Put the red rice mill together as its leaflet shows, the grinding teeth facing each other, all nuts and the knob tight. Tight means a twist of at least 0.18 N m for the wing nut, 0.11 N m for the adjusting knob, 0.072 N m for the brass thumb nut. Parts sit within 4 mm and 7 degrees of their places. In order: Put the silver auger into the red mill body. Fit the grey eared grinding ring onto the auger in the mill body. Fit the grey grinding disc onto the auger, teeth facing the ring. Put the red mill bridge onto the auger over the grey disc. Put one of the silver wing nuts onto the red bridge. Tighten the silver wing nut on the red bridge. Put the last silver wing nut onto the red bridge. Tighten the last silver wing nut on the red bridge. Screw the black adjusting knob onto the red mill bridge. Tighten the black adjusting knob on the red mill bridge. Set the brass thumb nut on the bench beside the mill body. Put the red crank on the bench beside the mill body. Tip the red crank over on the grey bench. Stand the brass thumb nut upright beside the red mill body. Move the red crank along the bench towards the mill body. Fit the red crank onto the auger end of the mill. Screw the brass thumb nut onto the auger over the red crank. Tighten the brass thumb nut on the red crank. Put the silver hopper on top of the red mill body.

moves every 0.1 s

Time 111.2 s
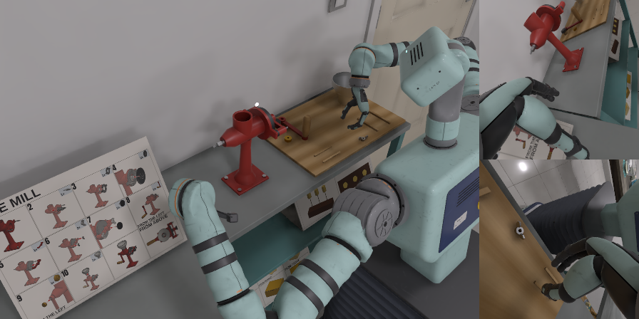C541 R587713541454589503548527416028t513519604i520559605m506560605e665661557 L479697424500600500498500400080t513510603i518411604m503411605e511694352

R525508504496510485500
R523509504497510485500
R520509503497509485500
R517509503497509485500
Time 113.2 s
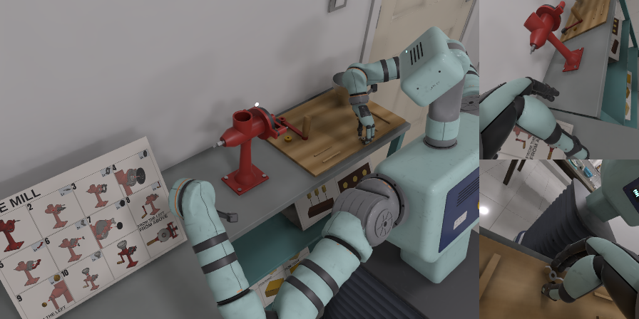C541 R602732544500600500525500403028t513519604i520559605m506560605e662668558 L479697424500600500498500400080t513510603i518411604m503411605e511694352

hold
Rt500505500i500495500m500496500
hold
Rm500496500
Rt500504500i500495500m500496500
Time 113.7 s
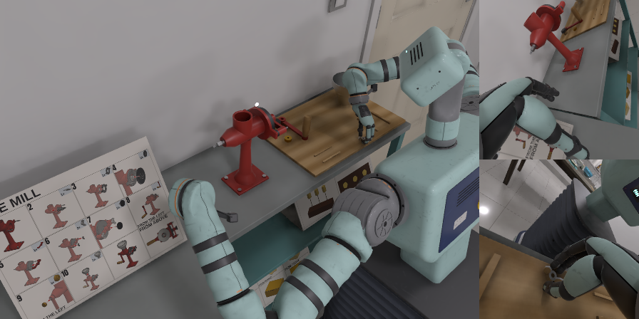C541 R602732544500600500525500403020t513523604i520555605m506556605e662668558 L479697424500600500498500400080t513510603i518411604m503411605e511694352

Rt500503500i500495500m500496500
Rt500503500i500495500m500496500
Rt500504500i500495500m500496500
Rt500504500i500495500m500496500
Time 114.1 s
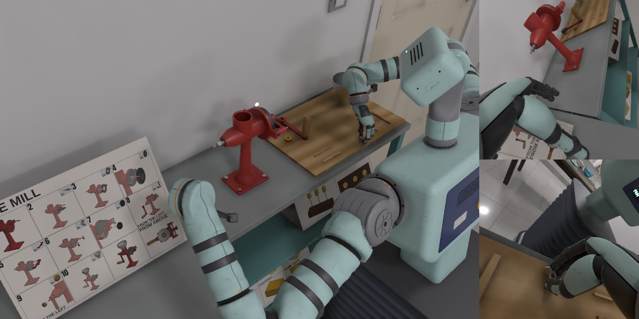C541 R602732544500600500525500403013t513526604i520550605m506552605e662668558 L479697424500600500498500400080t513510603i518411604m503411605e511694352

Rt500502500m500496500
Rt500499500i500500499m500496500
Rm500495500
Rt500502499i500499499m500499500
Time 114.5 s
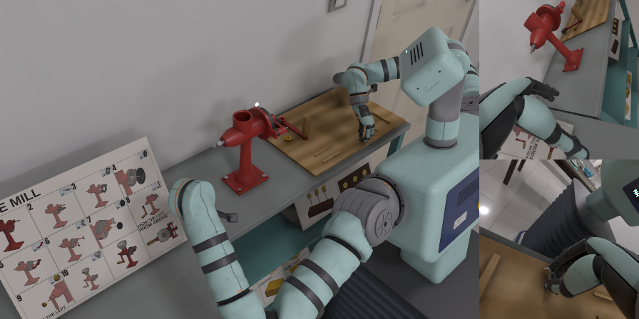C541 R602732544500600500525500403010t513525605i520549605m506548605e662668558 L479697424500600500498500400080t513510603i518411604m503411605e511694352

Rt500507498i499496499m500500499
Rt501511497i499494499m500499498
Rt501508498i499495499
Rt501508498i499495499m499497499
